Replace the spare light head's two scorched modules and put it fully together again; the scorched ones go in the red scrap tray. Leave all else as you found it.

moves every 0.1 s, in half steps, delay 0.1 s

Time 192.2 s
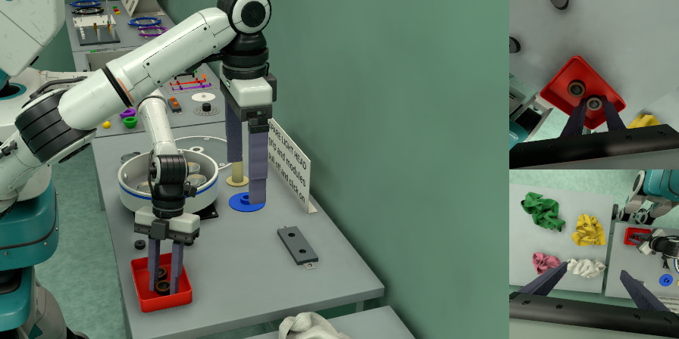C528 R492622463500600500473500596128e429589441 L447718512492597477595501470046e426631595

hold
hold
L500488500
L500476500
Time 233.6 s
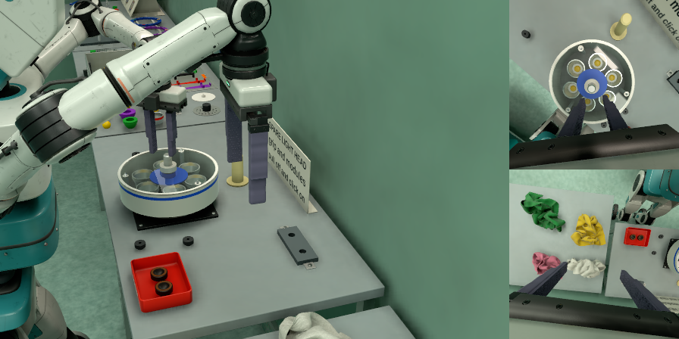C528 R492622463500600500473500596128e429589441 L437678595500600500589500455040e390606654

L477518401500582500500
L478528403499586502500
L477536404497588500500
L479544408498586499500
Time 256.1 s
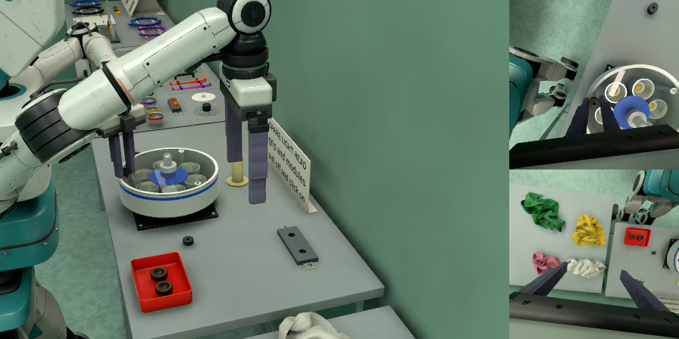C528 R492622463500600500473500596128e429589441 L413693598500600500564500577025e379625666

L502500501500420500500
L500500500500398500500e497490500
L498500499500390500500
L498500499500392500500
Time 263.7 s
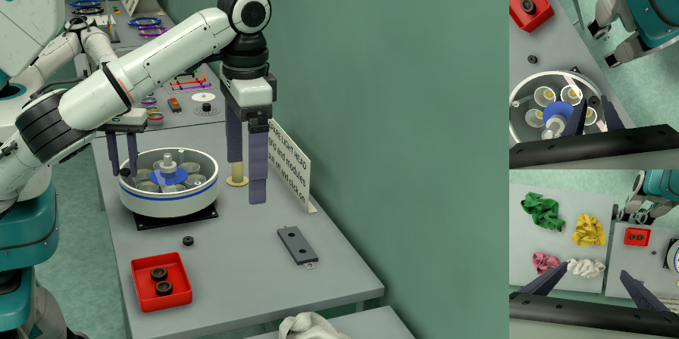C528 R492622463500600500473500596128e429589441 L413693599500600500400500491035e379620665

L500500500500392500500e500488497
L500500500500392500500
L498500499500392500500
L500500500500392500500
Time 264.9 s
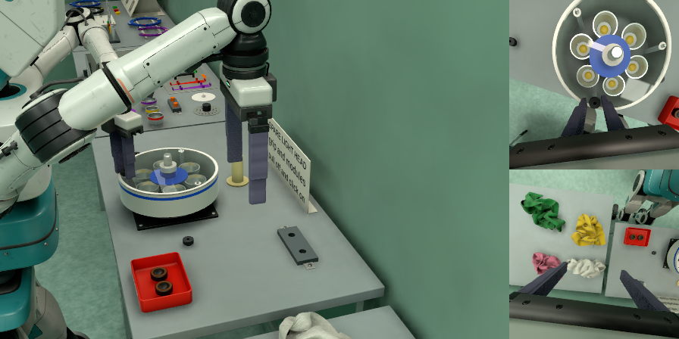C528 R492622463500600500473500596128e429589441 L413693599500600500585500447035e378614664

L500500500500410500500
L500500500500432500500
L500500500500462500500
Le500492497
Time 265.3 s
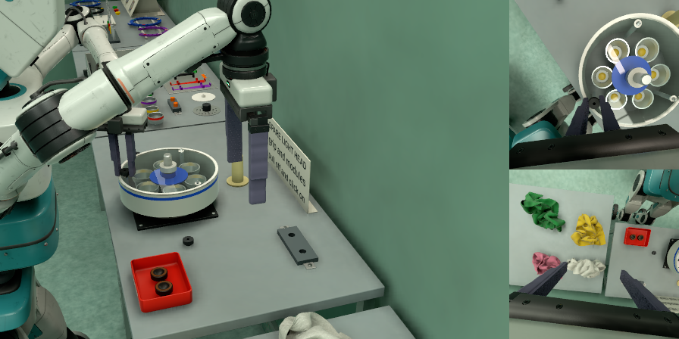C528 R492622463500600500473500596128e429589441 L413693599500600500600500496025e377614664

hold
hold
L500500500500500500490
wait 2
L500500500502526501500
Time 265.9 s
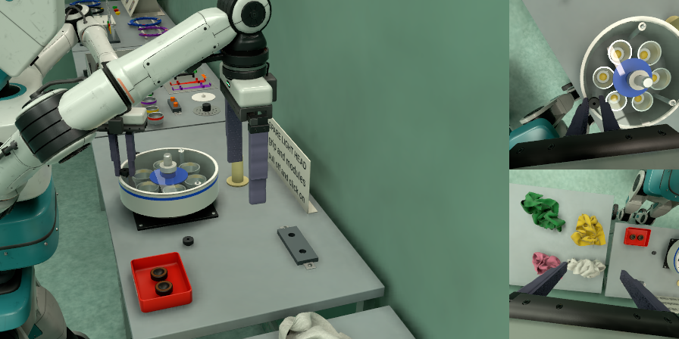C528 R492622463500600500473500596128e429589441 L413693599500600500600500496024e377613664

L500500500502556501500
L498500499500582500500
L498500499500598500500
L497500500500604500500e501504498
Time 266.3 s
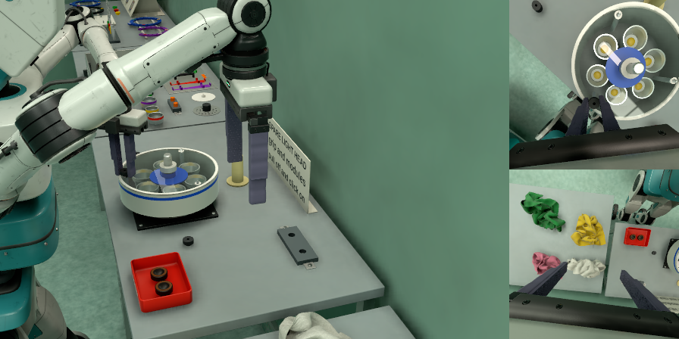C528 R492622463500600500473500596128e429589441 L413693599500600500587500451024e378615664

L497500500500606500500
L497500500502606501500
L497500500500606500500
L497500500500606500500e502508501
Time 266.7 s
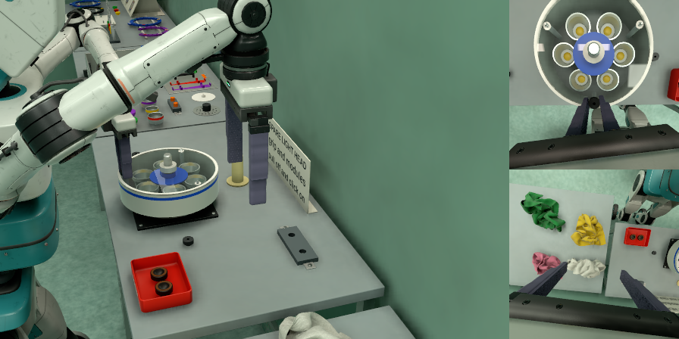C528 R492622463500600500473500596128e429589441 L413693598500600500525500403024e379617665

L496500502502606501500
L497500503500606500500
L497500503500606500500e499508502
L497500503502606501500
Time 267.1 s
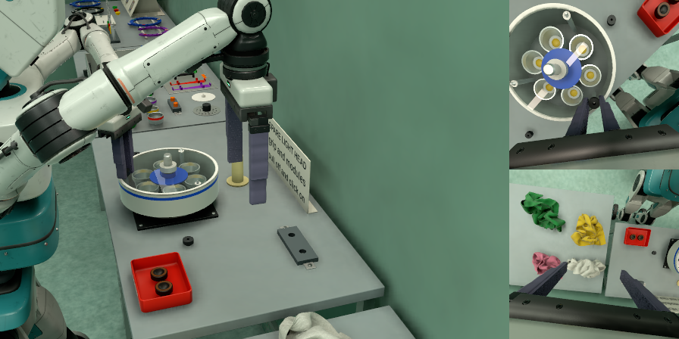C528 R492622463500600500473500596128e429589441 L413693598500600500447500415024e379619665

L497500503503606500500
L497500503501606498500e499506502
L499500504501606498500
L499500504501606498500
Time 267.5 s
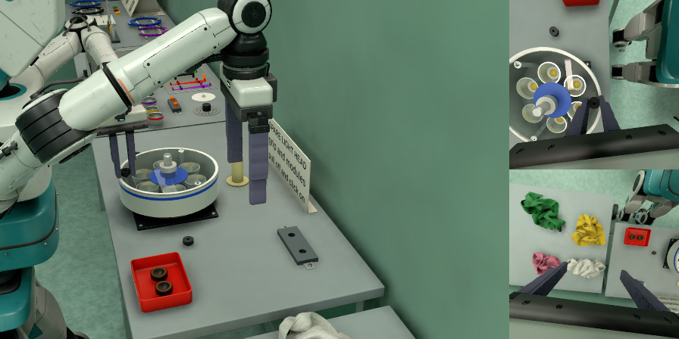C528 R492622463500600500473500596128e429589441 L413693598500600500402500480024e379621665

L499500504501606498500e499506502
L499500504501606498500
L501500506501606498500
L502500504501606498500e497504503
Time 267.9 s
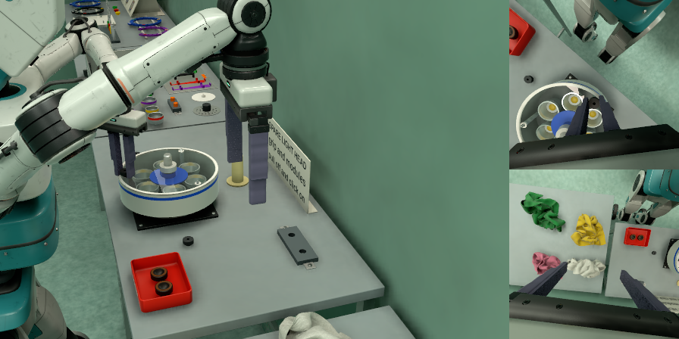C528 R492622463500600500473500596128e429589441 L413693598500600500418500557024e380623666

L502500504501606498500
L502500504500606497500
L502500504500608500500e497506503
L499500502500610500500
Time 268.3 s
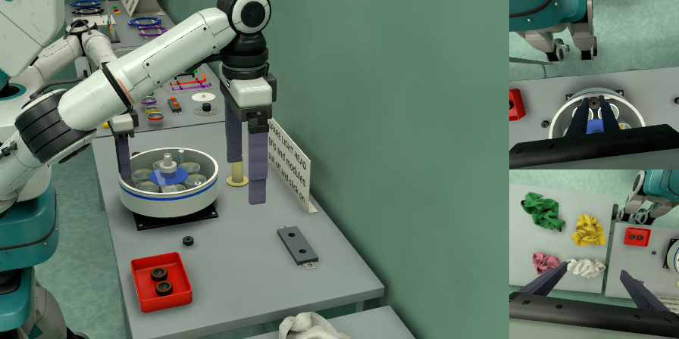C528 R492622463500600500473500596128e429589441 L413693598501600499483501598025e379624666

L499500502500606500500
L499500502501590498500
L500500503501572498500e501500498
L500500503500542500500
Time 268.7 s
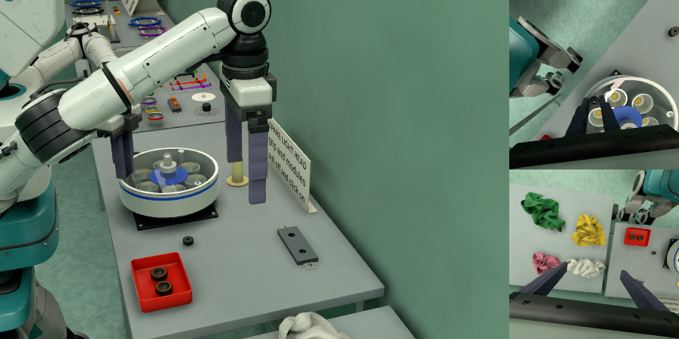C528 R492622463500600500473500596128e429589441 L413693598500600499551500586025e379625666

hold
hold
L502500501502502501516
hold
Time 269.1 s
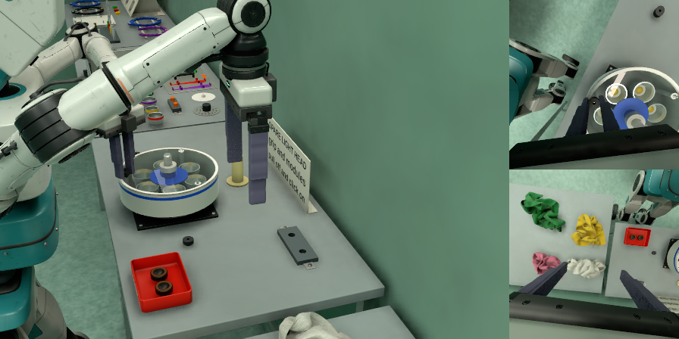C528 R492622463500600500473500596128e429589441 L413693598500600499561501580024e379625666

hold
L500500500
L500498500
L500484500
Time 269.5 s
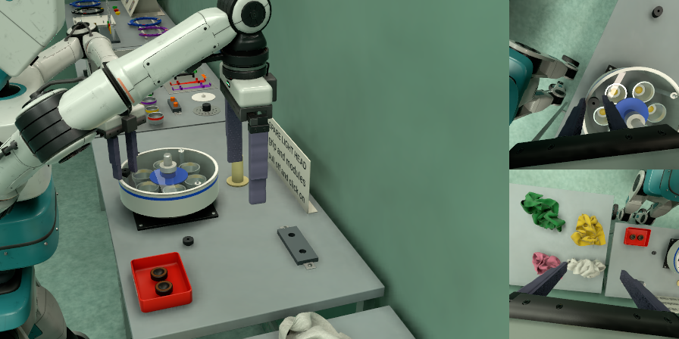C528 R492622463500600500473500596128e429589441 L413693599499600500561501579040e380625666

L501468498498498499500
L513462487500488500500
L529466474500472500500
L546476460500448500500e553472466
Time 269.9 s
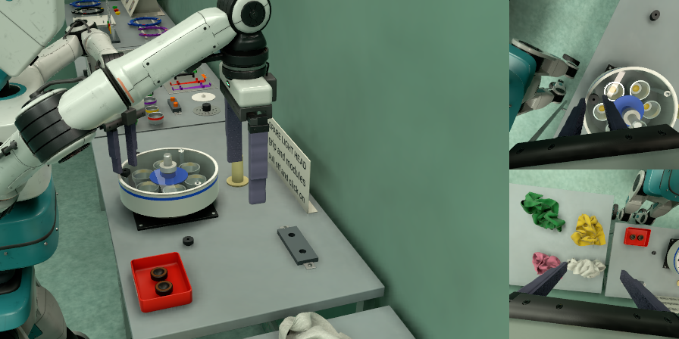C528 R492622463500600500473500596128e429589441 L415686597500600500556500583040e383621664

L555486452500426500500e562470455
L557494449500410500500e562470449
L557500449500402500500
L558504447500400500500
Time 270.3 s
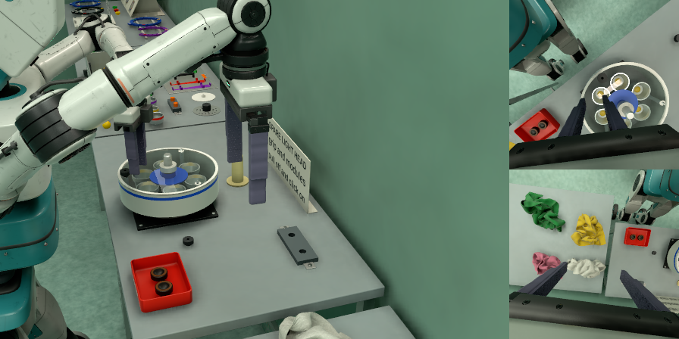C528 R492622463500600500473500596128e429589441 L427684586500600500500500600040e397615653

L557506449500400497500
L557510449500400497500e544484446
L557514449498400499500e542484442
L557518449498400499500
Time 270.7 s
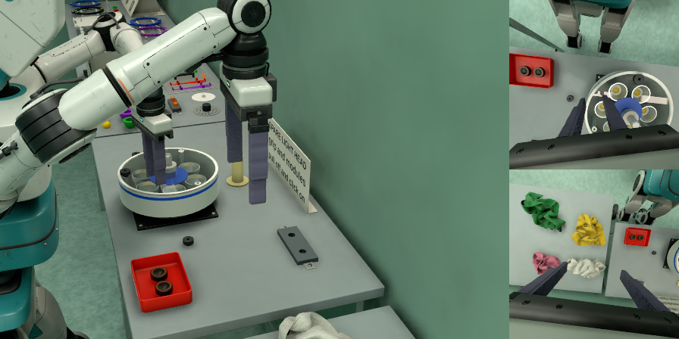C528 R492622463500600500473500596128e429589441 L440686574500600501431499572040e408612639

L556522453500400497500
L552532455500406497500
L547542458498416499500
L535556469498438499500
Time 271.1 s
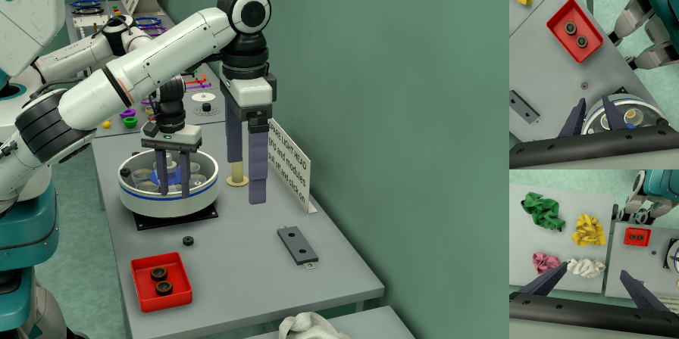C528 R492622463500600500473500596128e429589441 L451691564500600501400500507040e416613627

L522568482498460499500
L510570490498482499500e514530486
L503566497e509524492
L500548500501500498500e505520497
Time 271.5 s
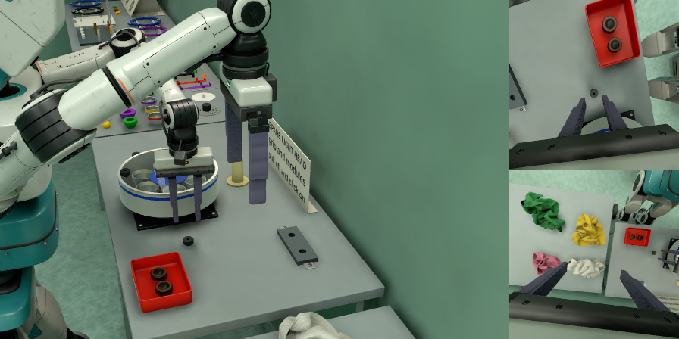C528 R492622463500600500473500596128e429589441 L456706560499600500402499481040e419620622

L499528502e503514500
L500512500
L500504500
hold
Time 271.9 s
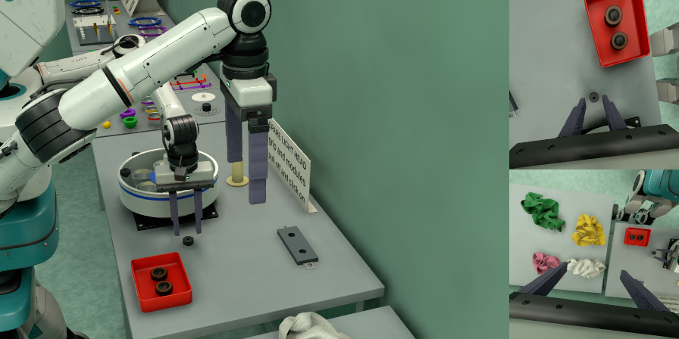C528 R492622463500600500473500596128e429589441 L456712560500600501402500481040e420622622

hold
L500508500497500500500
L500518500
L500528500
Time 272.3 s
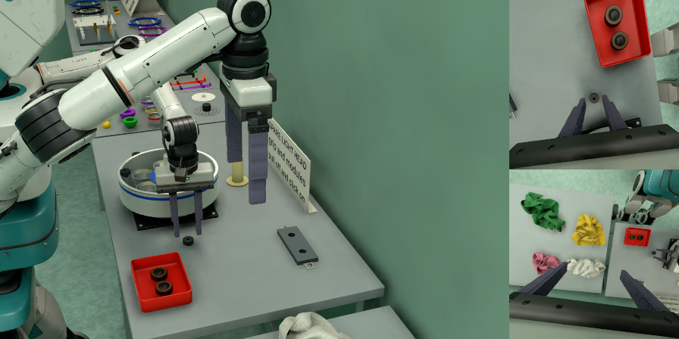C528 R492622463500600500473500596128e429589441 L456714560500600500402500481040e420623622

L500532497
L500524500
L500516500
hold
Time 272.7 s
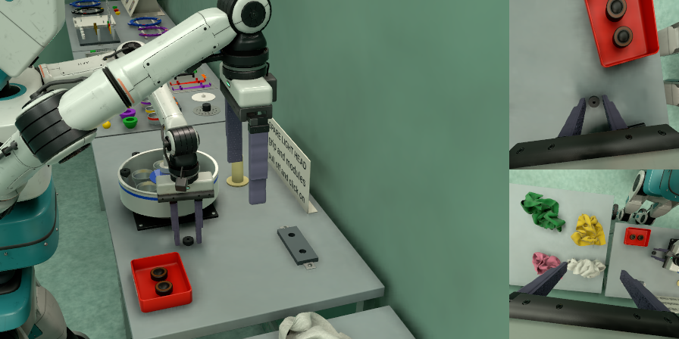C528 R492622463500600500473500596128e429589441 L456719560500600500402500481040e421626622

hold
L500500500500500500477
hold
hold
hold
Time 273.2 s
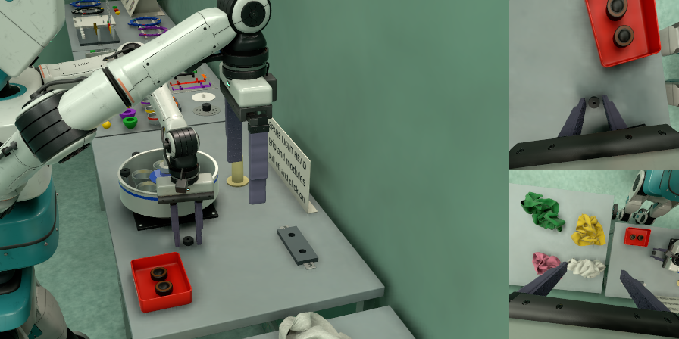C528 R492622463500600500473500596128e429589441 L456719560500600500402500481025e421626622

hold
hold
hold
L500500500500500500490
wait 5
L500490500
L500478500
L500460500
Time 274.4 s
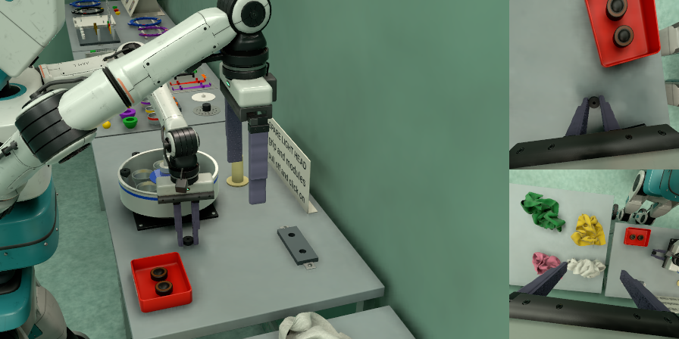C528 R492622463500600500473500596128e429589441 L456718560500600499402500481025e421625622

L500446500
L502446501500494500500
L500454503502482501500
L501458506500460500500
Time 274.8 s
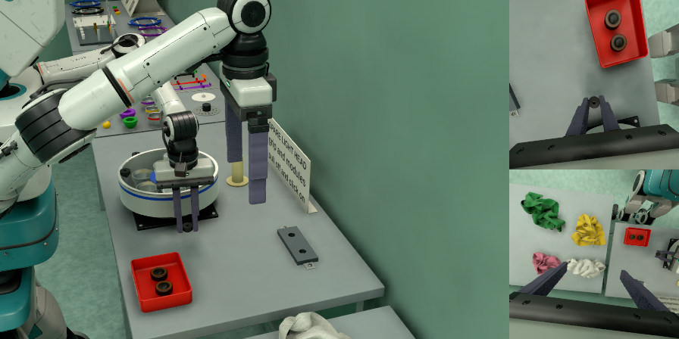C528 R492622463500600500473500596128e429589441 L456707560500600499403500478025e419619623

L499458507500436500500e489466504
L501460511500416500500e487462503
L503462515500402500500e486464504
L505464519500396500500e484464507
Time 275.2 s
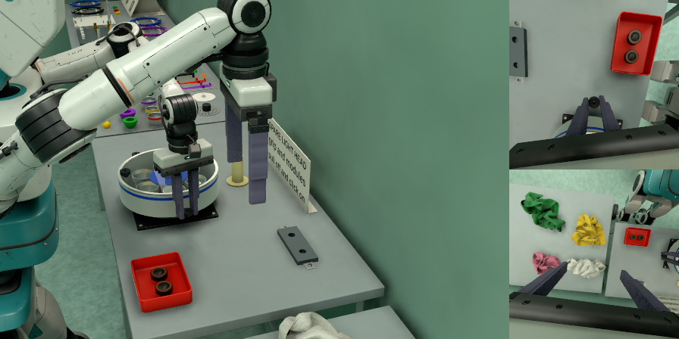C528 R492622463500600500473500596128e429589441 L456698562501600500427500431025e416612624

L504466524500396500500e484466507
L504468527500396500500e482468509
L504470529499396502500e480466509
L505474532500394500500
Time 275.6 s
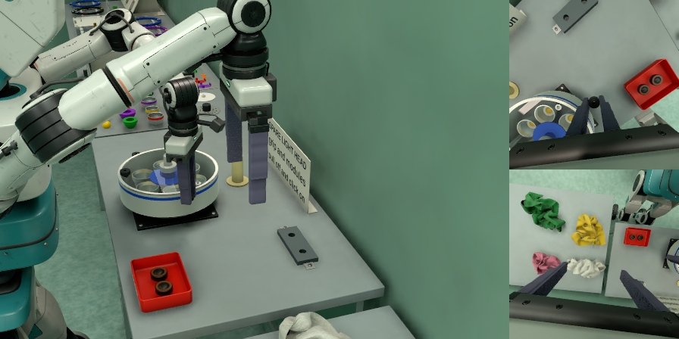C528 R492622463500600500473500596128e429589441 L457691567501600500499500400025e412604626

L505476535502394501500
L504480537502396501500
L505482538500396500500
L507486539500396500500
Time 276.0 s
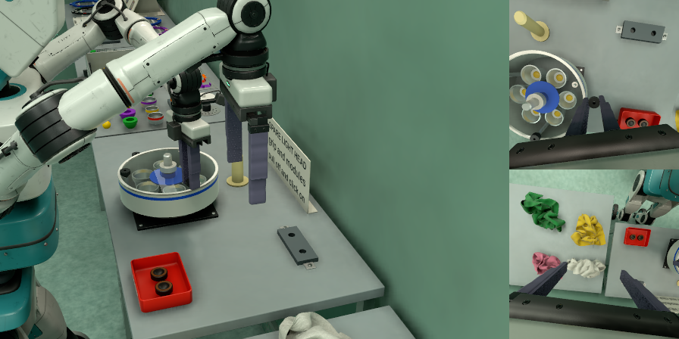C528 R492622463500600500473500596128e429589441 L458686575500600500571500430025e407598629

L506490541502396501500
L506496541502402501500e482476501
L506500541501412498500e483478502
L504504529501436498500e489488504
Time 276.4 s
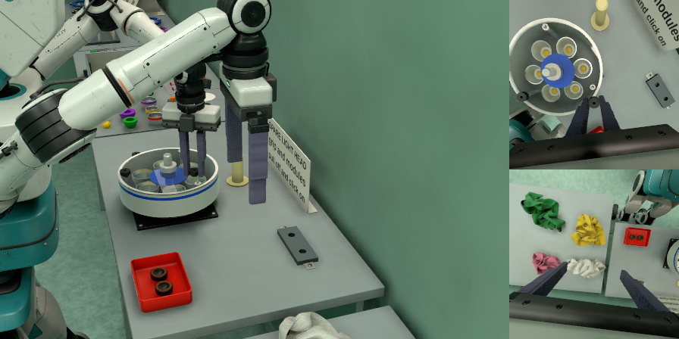C528 R492622463500600500473500596128e429589441 L459684584500600501600500499025e404593629

L502508517500460500500e496496502
L502508510500482500500e498498499
L502504504
L499502502500500500500
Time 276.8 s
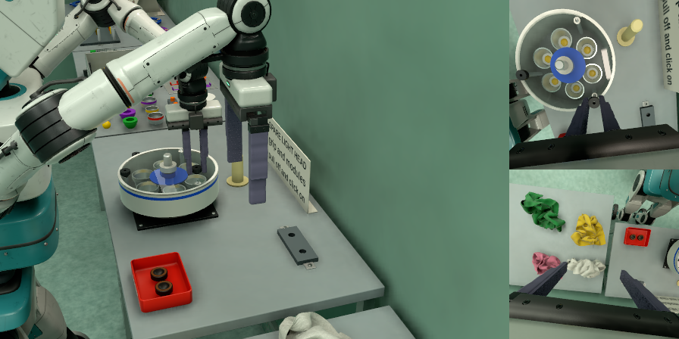C528 R492622463500600500473500596128e429589441 L460685588500600501597500525025e403592630

hold
L500500500
hold
hold
L500506500
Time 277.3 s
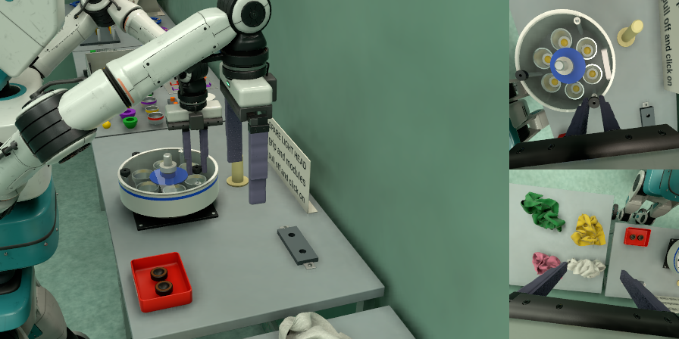C528 R492622463500600500473500596128e429589441 L460685588500600501597500525025e403592630

L502514501499500502500
L502520501
L502522501
L500520500
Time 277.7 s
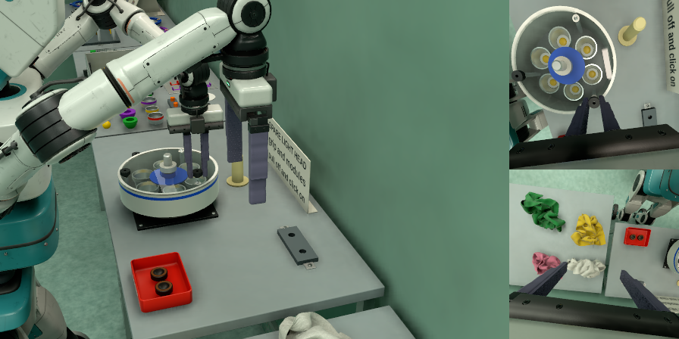C528 R492622463500600500473500596128e429589441 L460689588500600500597500525025e404594630

L500514500
L500512500
L500510500
L502506501
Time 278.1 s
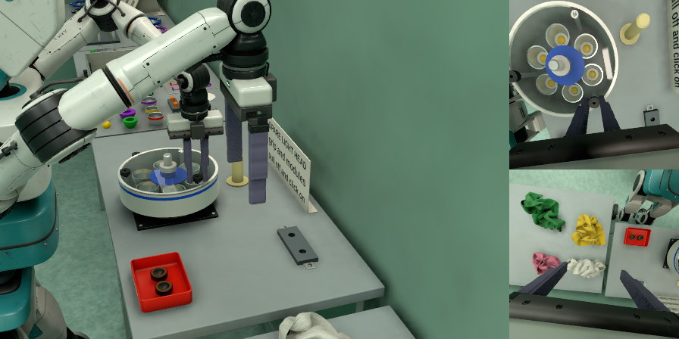C528 R492622463500600500473500596128e429589441 L460692588500600500597500525025e405595630

hold
hold
L502502501500526500500
L502502501500556500500
L502502501500580500500
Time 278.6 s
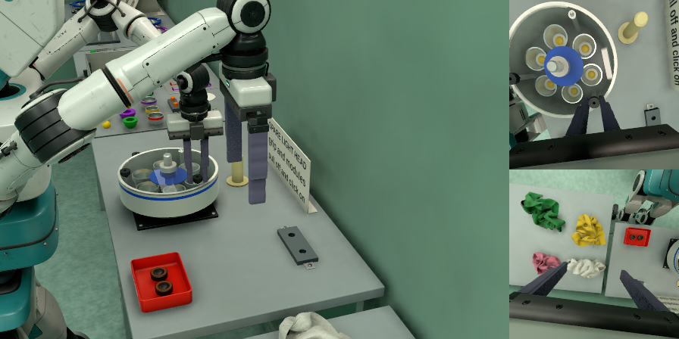C528 R492622463500600500473500596128e429589441 L460692588500600500599500511025e405597631

L502502501500598500500
L502502501500606500500
L502502501500606500500
L502502501500606500500
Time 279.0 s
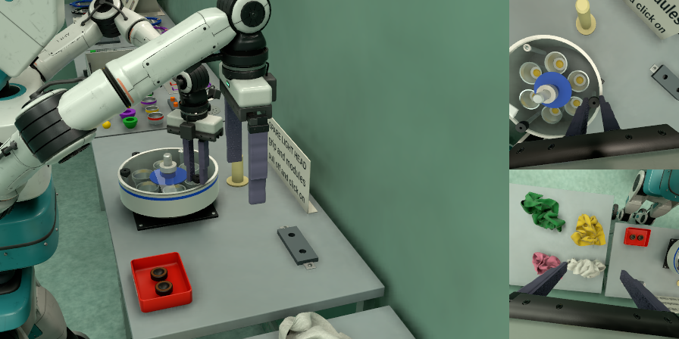C528 R492622463500600500473500596128e429589441 L460692588500600500581500442025e406602635

L502502501500608500500e502516510
L502502501500606500500
L502502501500606500500
L502502501500606500500
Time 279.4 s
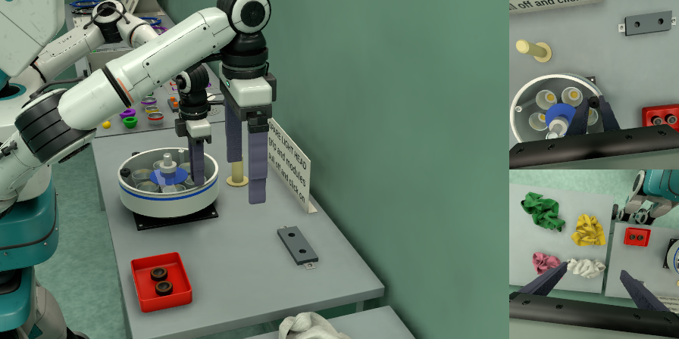C528 R492622463500600500473500596128e429589441 L460692588500600500514500401025e407606638

L502502501500606500500
L502502501500606500500
L502502501500606500500
L502502501500606500500e502512504
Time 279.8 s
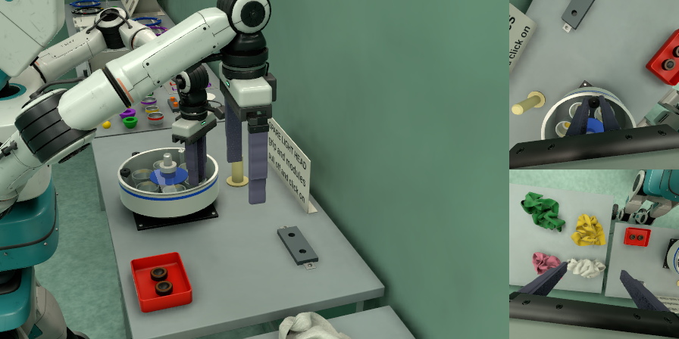C528 R492622463500600500473500596128e429589441 L460692588500600500438500422025e407611640

L502502501500604500500
L502502501500604500500
L502502501500606500500
L502502501500606500500
